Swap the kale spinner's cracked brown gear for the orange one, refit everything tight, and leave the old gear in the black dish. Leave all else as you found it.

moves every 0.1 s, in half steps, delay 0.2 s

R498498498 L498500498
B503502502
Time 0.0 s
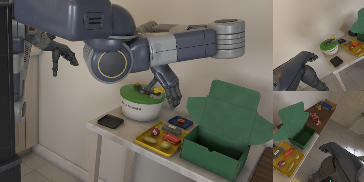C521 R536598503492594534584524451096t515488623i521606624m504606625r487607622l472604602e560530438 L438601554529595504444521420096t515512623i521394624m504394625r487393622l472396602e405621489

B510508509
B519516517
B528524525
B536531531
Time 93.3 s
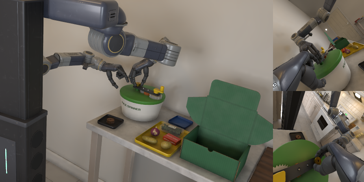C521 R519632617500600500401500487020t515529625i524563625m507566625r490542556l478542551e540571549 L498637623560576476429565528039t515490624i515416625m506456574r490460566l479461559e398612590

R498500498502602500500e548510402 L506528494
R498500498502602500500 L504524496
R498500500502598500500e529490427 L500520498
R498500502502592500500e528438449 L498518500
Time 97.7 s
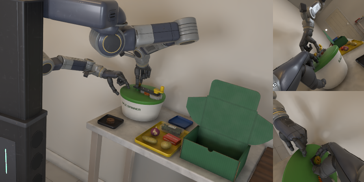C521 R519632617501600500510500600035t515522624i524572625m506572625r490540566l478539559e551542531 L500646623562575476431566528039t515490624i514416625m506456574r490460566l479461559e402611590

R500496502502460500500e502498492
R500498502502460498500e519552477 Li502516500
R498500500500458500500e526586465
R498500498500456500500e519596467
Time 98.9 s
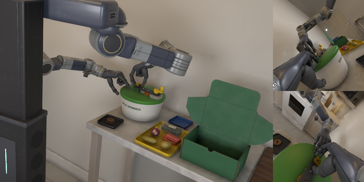C521 R519632617500600500404500529033t515523624i524571625m506571625r490540566l479539560e547574537 L500646623562575476431566528039t515490624i515416626m506456574r490460566l479461559e402611590

R496498500500452498500t500504500i500497500m500496500 Li501515498
R498498500500482498500t499500500i500497501m500496501
R500498498500494498500i500497500m500496500
Ri500496500m500495500 Li501515499
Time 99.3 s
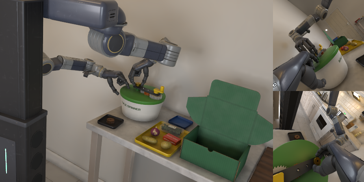C521 R519632617500600500401500487026t516526625i524567625m506565625r490540566l479539560e540571549 L500646623562575476431566528039t515490624i515416625m506456574r490460566l479461559e402611590

Ri500495500m500499500
hold
Ri500495500
Rt500506499i500499500m500496499 Li501515500
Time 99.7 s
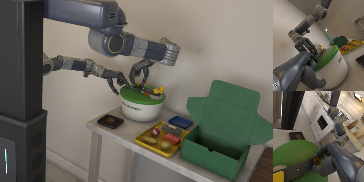C521 R519632617500600500401500487024t515525625i524562626m506564626r490540566l479539560e540571550 L500646623562575476431566528039t515490624i515416625m506456574r490460566l479461559e402611590

R502500500t501512497i499497498m500493497r500500497l500500498
Rt501512497i499496498
Ri499495498r500500497l501500497
R500500498t500510498r500500497
Ri499494499m500493498r500500497l501500498
R500500498500504500500i499494498r500500497l500500498 Li502516499
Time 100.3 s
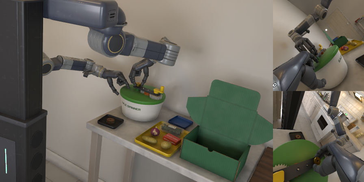C521 R519632617500600500401500487021t516527624i524563625m506563625r490540563l479539557e540571550 L500646623562575476431566528040t515490624i515415625m506456574r490460566l479461559e402611590

R500500500500538500500t500512497i499493498m500492497r500500497l500500498
R502500500500580500500t501514497l500500498
R502500498500600500500t501514496m500491496r500501497l500501498e548516402 Li501517499
R502500498500602500500l500501498
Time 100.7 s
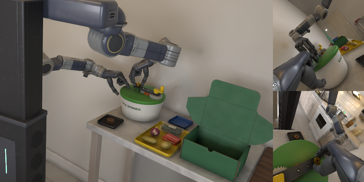C521 R519632617501600500400501507021t515527624i524562625m506563626r490540559l479540554e545574541 L500646623562575476431566528040t515490624i515415625m506456574r490460566l479461559e402611590

R500500498502596500500e532492417
R500500498502590500500
R500500498500582500500t503512497i498492498r499501499l500501499
R500500498500572500500
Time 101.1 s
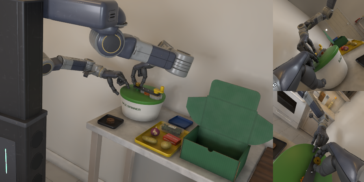C521 R519632617500600500431500572020t514528624i524563625m507564626r490541557l479541552e552572524 L500646623562575476431566528039t515490624i515415625m506456574r490460566l479461559e402611590

R500502498500566500500e509470488
R500502498500566500500r500502499
R500500496500566500500
R500502496500566498500
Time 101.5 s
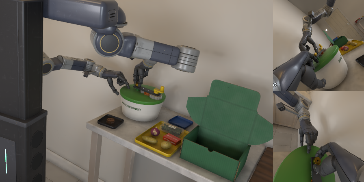C521 R519632617500600500477500597020t515528624i524563626m507564626r490542556l478542551e554566521 L500646623562575476431566528039t515490624i515415625m506456574r490460566l479461559e402611590

R500502498498570498500
R500500498498582500500
R500500498500594500500e471534565
R500500498500600498500
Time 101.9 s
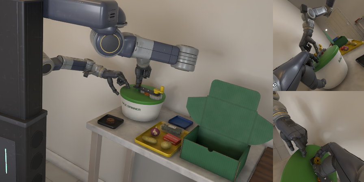C521 R519632617500600500529500596021t516528624i524563626m507564626r490543555l478542551e552570526 L500646623562575476431566528039t515490624i515415625m506456574r490460566l479461559e402611590

R498500498500604498500e452526590
R498500498500604498500
R498500498498602500500e440522582
R498500498498602500500
